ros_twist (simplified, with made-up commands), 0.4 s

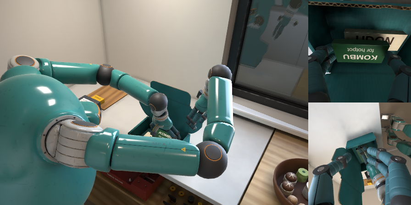R 496 -226 230, -3 26 -97, -100 1 3, 32, tips 0 -25 146, 12 24 147, -12 24 147. L 468 -76 71, 27 9 -96, -29 96 1, 104, tips 0 63 146, 12 -59 147, -12 -59 147. Base. Camera -120 -719 847, 52 64 -56, 78 -63 1

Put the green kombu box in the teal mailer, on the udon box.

right_twist: {linear: {x: 0.000, y: 0.000, z: 0.000}, angular: {x: 0.00, y: 0.00, z: 0.00}}
right_gripper: {position: 0.033}
right_thumb: {thumb_x: 0.000, thumb_y: 0.000, thumb_z: 0.000}
right_index: {index_x: 0.000, index_y: 0.000, index_z: 0.000}
right_middle: {middle_x: 0.000, middle_y: 0.000, middle_z: 0.000}
left_twist: {linear: {x: 0.000, y: -0.002, z: -0.052}, angular: {x: 0.00, y: 0.00, z: 0.00}}
left_gripper: {position: 0.090}
left_thumb: {thumb_x: 0.000, thumb_y: 0.000, thumb_z: 0.000}
left_index: {index_x: 0.000, index_y: 0.000, index_z: 0.000}
left_middle: {middle_x: 0.000, middle_y: 0.000, middle_z: 0.000}
cmd_vel: {linear: {x: 0.000, y: 0.000}, angular: {z: 0.000}}
